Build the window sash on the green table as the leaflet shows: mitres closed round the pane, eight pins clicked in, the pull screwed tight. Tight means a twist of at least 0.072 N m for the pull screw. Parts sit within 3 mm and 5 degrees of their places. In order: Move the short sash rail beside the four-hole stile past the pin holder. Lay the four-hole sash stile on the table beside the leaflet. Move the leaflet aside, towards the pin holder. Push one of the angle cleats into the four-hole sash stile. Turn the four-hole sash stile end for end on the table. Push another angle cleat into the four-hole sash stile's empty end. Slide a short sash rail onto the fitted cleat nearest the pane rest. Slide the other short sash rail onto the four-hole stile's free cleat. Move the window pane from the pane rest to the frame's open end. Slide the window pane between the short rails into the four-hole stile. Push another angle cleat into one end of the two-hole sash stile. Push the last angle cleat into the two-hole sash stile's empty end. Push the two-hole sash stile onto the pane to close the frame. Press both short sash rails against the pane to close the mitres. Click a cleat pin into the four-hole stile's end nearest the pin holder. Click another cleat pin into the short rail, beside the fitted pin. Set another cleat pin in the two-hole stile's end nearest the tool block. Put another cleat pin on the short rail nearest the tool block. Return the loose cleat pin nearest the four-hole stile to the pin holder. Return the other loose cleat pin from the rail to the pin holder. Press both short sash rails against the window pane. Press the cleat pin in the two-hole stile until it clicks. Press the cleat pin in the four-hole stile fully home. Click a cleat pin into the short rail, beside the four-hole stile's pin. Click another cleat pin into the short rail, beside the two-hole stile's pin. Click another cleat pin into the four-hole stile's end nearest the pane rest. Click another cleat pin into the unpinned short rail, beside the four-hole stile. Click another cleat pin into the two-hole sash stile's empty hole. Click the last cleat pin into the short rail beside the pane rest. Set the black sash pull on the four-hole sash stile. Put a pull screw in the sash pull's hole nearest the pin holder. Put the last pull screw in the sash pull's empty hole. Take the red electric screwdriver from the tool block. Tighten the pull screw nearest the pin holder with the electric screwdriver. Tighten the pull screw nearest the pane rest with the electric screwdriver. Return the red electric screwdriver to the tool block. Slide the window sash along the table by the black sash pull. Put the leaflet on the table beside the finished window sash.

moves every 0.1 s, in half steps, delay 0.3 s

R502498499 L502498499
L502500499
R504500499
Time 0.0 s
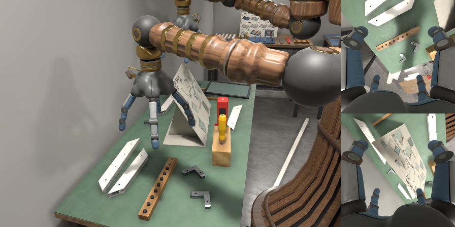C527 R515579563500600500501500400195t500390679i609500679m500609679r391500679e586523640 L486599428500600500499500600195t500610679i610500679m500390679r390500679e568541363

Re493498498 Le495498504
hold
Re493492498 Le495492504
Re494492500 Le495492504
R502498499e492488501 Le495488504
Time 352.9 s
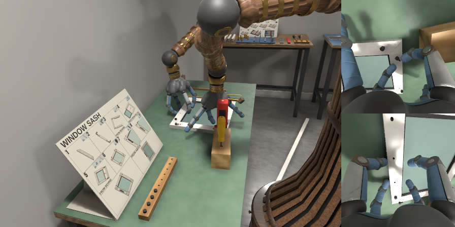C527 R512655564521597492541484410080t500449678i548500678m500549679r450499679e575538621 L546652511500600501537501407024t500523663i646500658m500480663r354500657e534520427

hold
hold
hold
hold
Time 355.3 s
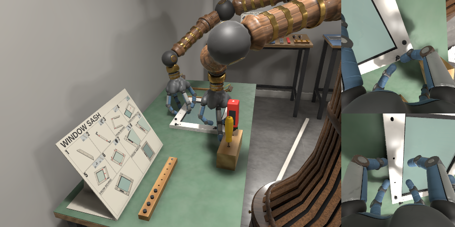C527 R512655564522597492541484410080t500449678i548500678m500549679r450499679e575538621 L547651511500600500600499508022t500521663i646500658m500480663r355497659e540537416

L506500500498426502500r495502495
L506502500500434502500r495501496e519540491
L504506500500450502500r497500497
L502510500500470500500r497499497
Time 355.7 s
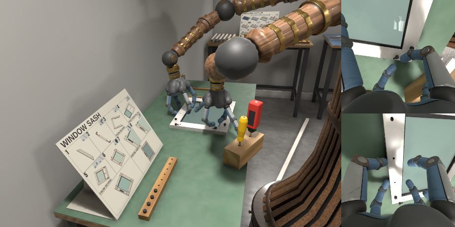C527 R512655564521597492541484410080t500449678i548500678m500549679r450499679e575538621 L548650511501600500578499563022t500521663i646500658m500480663r357501660e545547412

L502518502500486500500r500498500
L502520500r501498501
L504512500
hold
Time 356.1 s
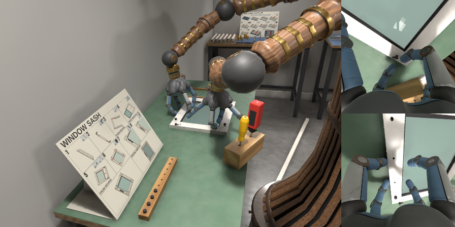C527 R512655564521597492541484410080t500449678i548500678m500549679r450499679e575538621 L548652511501600500548499588022t500521663i646500658m500480663r353502656e549554410

hold
hold
Lt500495500m500505500
hold
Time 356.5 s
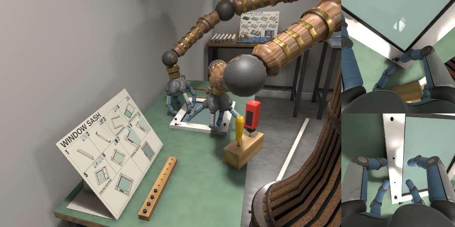C527 R512655564521597492541484410080t500449678i548500678m500549679r450499679e575538621 L548655511501600500546500589022t500521663i646500658m500480663r354500657e549556410

Lt500495500m500505500
Lt500495500m500505500
Lt500495500m500505500
Lt500495500m500505500
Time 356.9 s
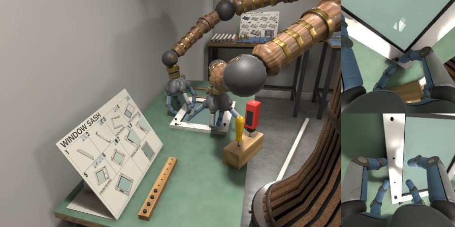C527 R512655564521597492541484410080t500449678i548500678m500549679r450499679e575538621 L548655511501600500546500589015t500517663i646500658m500483663r354500657e549556410

Lt500495500m500505500
Lt500499499m500502498
Lt500497497i496500504m500505495r504500504
Lt500497496i493500506m500506494r507500506
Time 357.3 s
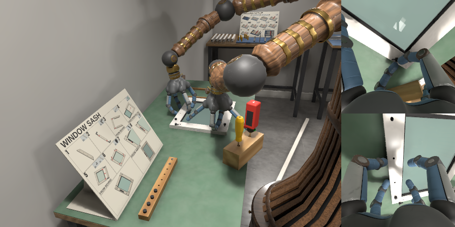C527 R512655564521597492541484410080t500449678i548500678m500549679r450499679e575538621 L548655511501600500546500589004t500512663i646500658m500488663r354500657e549556410

L500500502t500496497i492500506m500507496r508500506
L496500502i492500506m500507496r508500506
L494500504500500502500i492500506r508500506
L494500504i492500505m502506496r508500505
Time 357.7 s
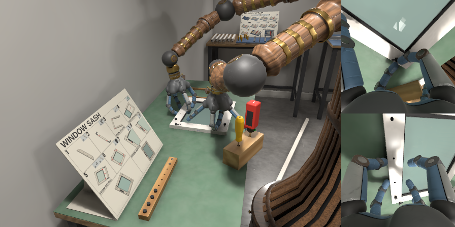C527 R512655564521597492541484410080t500449678i548500678m500549679r450499679e575538620 L548655511501600500546500589004t500512663i643500661m500488663r357500660e549556410

L496502502i492500505m502506496r508500505
L502502500t500498499i492500505r508500505
L504502500i492500505r506500504
L502502500r506500504
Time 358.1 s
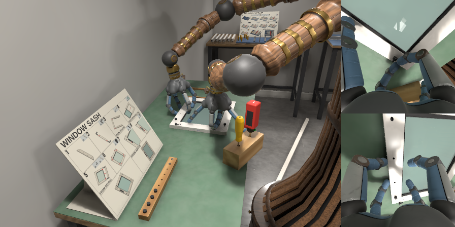C527 R512655564521597492541484410080t500449678i548500678m500549679r450499679e575538620 L547655512500600500546500589000t500509662i632500668m500492661r367500667e549556411

Li495500502r505500503
L500498500i496500502
Li496500502
L502502500t500499500i499500500m500501500r498500499
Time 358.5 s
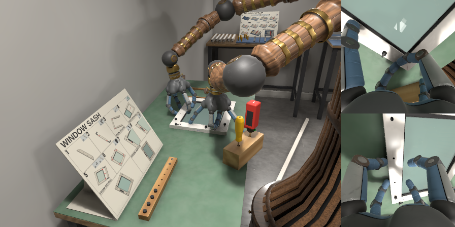C527 R512655564521597492541484410080t500449678i548500678m500549679r450499679e575538621 L546656512499600500546500589000t500509662i626500672m500492661r375500673e549557411

Li503500498r495500497
L504504500i504500498r493500496
Li505500498r494500496
Li504500498m500502499r495500497
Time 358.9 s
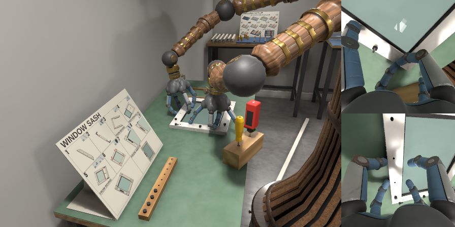C527 R512655564521597492541484410080t500449678i548500678m500549679r450499679e575538621 L546656512499600501547500588000t500509662i624500673m500492661r378500674e549557411

hold
Lr498500499
hold
hold
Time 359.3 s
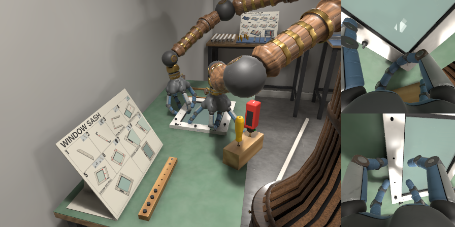C527 R512655564521597492541484410080t500449678i548500678m500549679r450499679e575538620 L546656512499600501546500589000t500509662i630500669m500492662r371500670e549557411

hold
hold
hold
Li501500499m500501499r499500499
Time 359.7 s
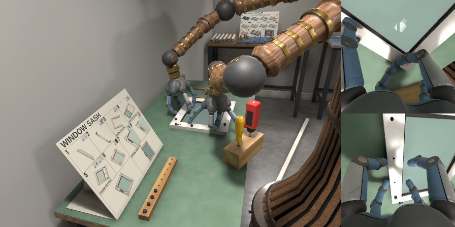C527 R512655564521597492541484410080t500449678i548500678m500549679r450499679e575538621 L546656512499600500546500589000t500509663i631500669m500492662r369500669e549557411

Lt500503500i505500497m500497500r494500496
Lt500508500i512500491m500491501r488500491
Lt500510500i513500490m500489501r487500490
hold
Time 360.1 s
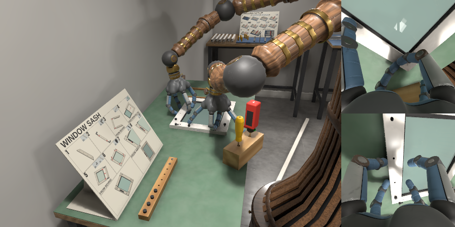C527 R512655564521597492541484410080t500449678i548500678m500549679r450499679e575538621 L546656512500600500546500589000t500509663i631500669m500492662r369500669e549557411

Lr495500496
hold
hold
L502492500e494492504
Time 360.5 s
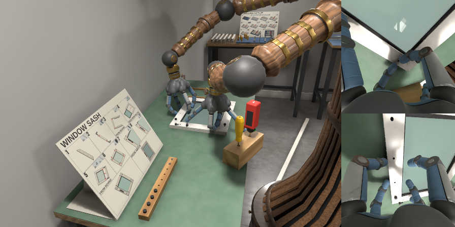C527 R512655564521597492541484410080t500449678i548500678m500549679r450499679e575538621 L546656512500600500547500589017t500518663i644500659m500482662r356500659e549557411

L502476500e492484501
L502470500e492484501
L502482500
hold
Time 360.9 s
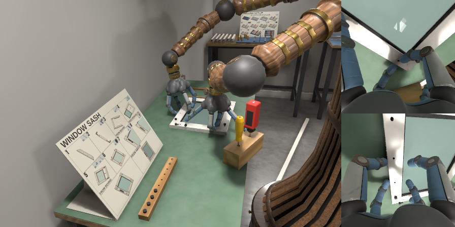C527 R512655564521597492541484410080t500449678i548500678m500549679r450499679e575538621 L546656512500600500546500589019t500519663i646500658m500481663r354500657e549556411

hold
hold
hold
hold
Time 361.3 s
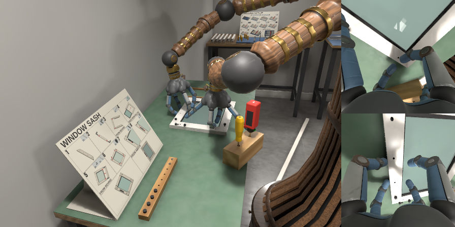C527 R512655564521597492541484410080t500449678i548500678m500549679r450499679e575538621 L546652512500600500546500589019t500519663i646500658m500480663r354500657e548554411

hold
hold
hold
hold
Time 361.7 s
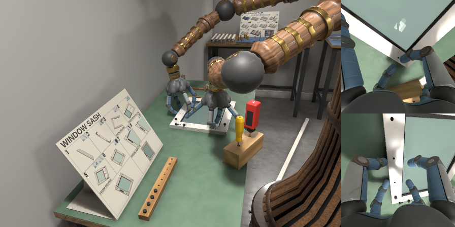C527 R512655564521597492541484410080t500449678i548500678m500549679r450499679e575538621 L546652512500600500547500589019t500519663i646500658m500480663r354500657e548554411

hold
hold
hold
hold
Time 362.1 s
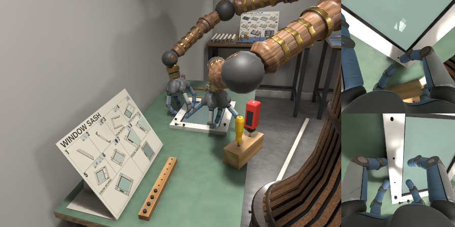C527 R512655564521597492541484410080t500449678i548500678m500549679r450499679e575538621 L546652512500600500547500589019t500519663i646500658m500480663r354500657e548554411

hold
hold
hold
hold
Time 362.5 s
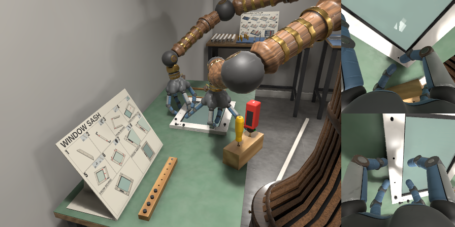C527 R512655564521597492541484410080t500449678i548500678m500549679r450499679e575538621 L546652512500600500546500589019t500519663i646500658m500480663r354500657e548554411

R498482502 Lt500502500m500499500
R494462504 L502496500
R501438508i502500500m500502500r499500500 L502480500
R521428511500498502500t500499500i503500500m500503500r498500500e508456532 L502466500
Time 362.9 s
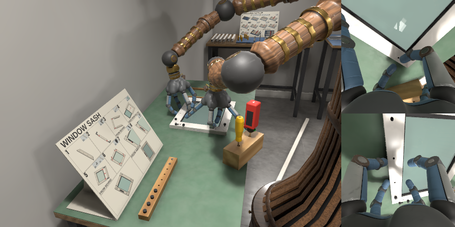C527 R512655564521597492541484410080t500449678i548500678m500549679r450499679e575538621 L546652512500600500547500589019t500519663i646500658m500480663r354500657e548554411

R558446526500492506500e528450562 L494462502
R597474538500488506500e549466581 L484466507500502500500
R617490541498488506500e562476586 L461480516498514500500
R622492534499486508500e563470580 L433496522498532500500
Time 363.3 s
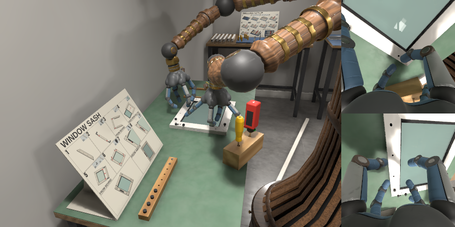C527 R512643566520598492542484410082t500449678i550500678m500550679r449500679e577531626 L546648512500600500547500588022t500521663i646500658m500480663r354500657e548552410

R628492520501486508500e558474566 L431508520500554500500
R626490502501486508500e551476553 L437504516500570500500
R625490480501486508500e536484534 L451502513500576500500
R624490464502486506500e519492517 L463502510502578500500
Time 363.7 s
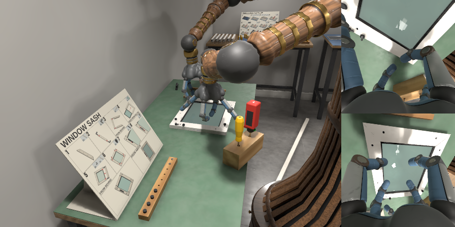C527 R536639574514599494551488415084t500448678i551500678m500552679r448500679e590522645 L537644515500600500557500582022t500521663i646500658m500480663r354500657e544547414

R615488447502484506500e500496500 L468502508502578500500
R608490431502484506500 L470502506500578502500
R595492424502486506500 L472502506500578502500
R583494425502488506500 L470502506500578500500e489482523
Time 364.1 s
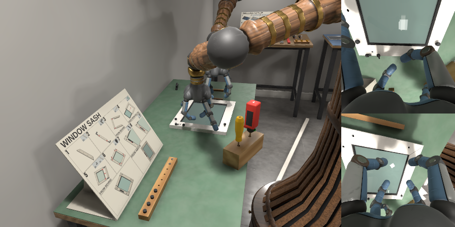C527 R563637571507600497561493421084t500448678i551500678m500552679r448500679e599517655 L525645518500600500593500538022t500521663i646500658m500480663r354500657e539540421

R564494438502490504500 L472500508500578500500e490482525
R545496455500494502500 L472502508500578500500e492486525
R525496476500496502500 L472500508500578500500e492488527
R509498491 L475500510500578500500e494490524
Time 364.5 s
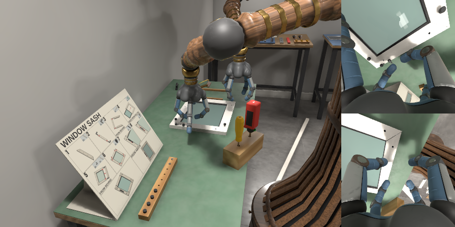C527 R584635555501600499569498428084t500448678i551500678m500552679r448500679e594521649 L518646520500600499598500478022t500521663i646500658m500480663r354500657e537535426

L475502510500578500500e494492526
L472502508500578500500e495494522
L472500508500578500500e496498524
L472500508500576500500e496500526
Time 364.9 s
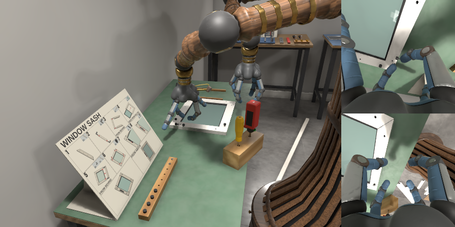C527 R590634549500600500572500430084t500448678i551500678m500552679r448500679e590524645 L512647522500600500567500426022t500521663i646500658m500480663r354500657e535531431

L474502508500574500500e497502522
L474502506500572502500e497504522
L480500505500558502500e499502516
L488498505500540500500e499506516
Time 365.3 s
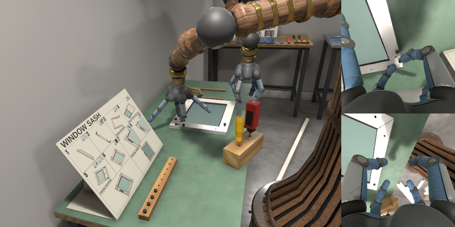C527 R590635549500600499572500430084t500448678i551500678m500552679r448500679e590524645 L505647524501600499513499401022t500521663i646500658m500480663r354500657e534530435

L494498500500522500500e499504512
hold
hold
hold
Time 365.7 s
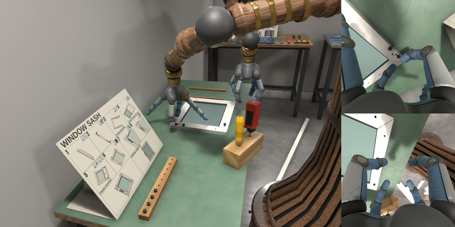C527 R590635549500600499572500430084t500448678i551500678m500552679r448500679e590524645 L501648525500600499468499405022t500521663i646500658m500480663r354500657e534529438

hold
hold
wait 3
Rt500498501i504500502m500502501r496500501
Rt500487504i520500503m500515504r481500503
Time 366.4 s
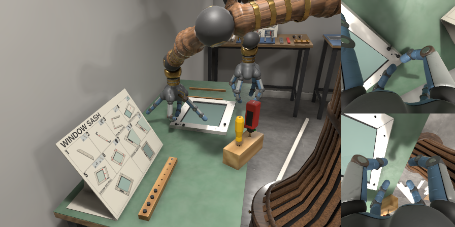C527 R590635549500600499572500430084t500448678i551500678m500552679r448500679e590524645 L500648525500600499466499406022t500521663i646500658m500480663r354500657e534529439

Rt500468505i551500502m500535504r450500502
Rt500455501i577500486m500543500r423500486
Rt500459497i570500477m500542496r430500477
Rt500474495m500527495r456500478
Ri519500487m500514497r481500487
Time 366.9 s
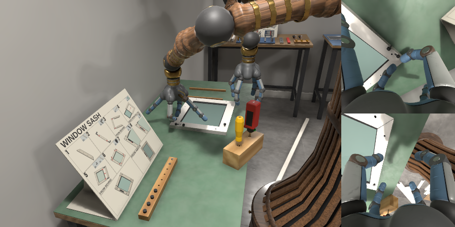C527 R590635549500600499572500430130t500425684i586500683m500575684r415500683e590524645 L500648525500600499466499406022t500521663i646500658m500480663r354500657e534529439

Rt500497499i508500494r492500494
Rt500498500r496500497
Rt500499500
R512500493t500508500m500495500 L502498500
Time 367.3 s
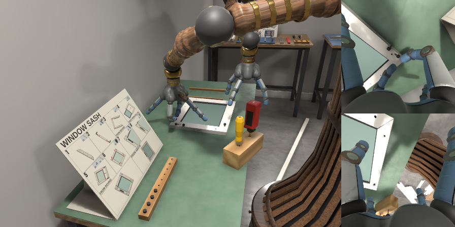C527 R590635549500600499572500430195t500391679i643500660m500609679r357500660e590524645 L500648525500600499466499406022t500521663i646500658m500480663r354500657e534529439

R529500480t500513500m500489500
R546500465t500511500m500488500
R559500452t500508500m500489500
R566500442t500505500m500489500
